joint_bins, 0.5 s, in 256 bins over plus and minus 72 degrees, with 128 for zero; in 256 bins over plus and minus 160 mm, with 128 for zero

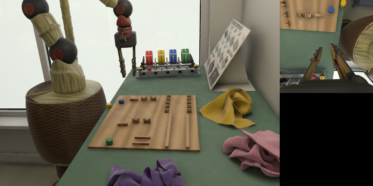R joints -3 -26 32 125 2 48 -99, 335 21 100, 0 2 -100, -98 -19 0, 32. Torso joints 91. Camera 690 -1101 450, -25 90 -36, 97 24 -7

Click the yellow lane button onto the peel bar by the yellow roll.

168 128 129 130 127 126 90 61 128
